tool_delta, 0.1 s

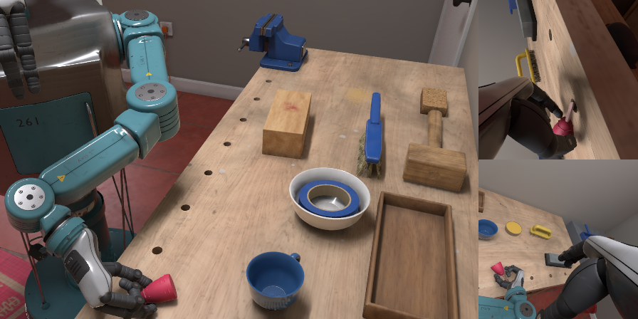R -268 231 516, 0 100 0, 44 0 -90, 96, tips 15 -12 123, 21 106 124, 4 106 125. L -145 582 439, 74 63 23, -29 0 96, 20, tips 15 -22 124, 15 -71 126, 7 -44 75. Camera 1477, 0 59 81, 100 0 0

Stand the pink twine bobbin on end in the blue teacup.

R500500500 L500500500500500500492t500495500i500506500m500500500
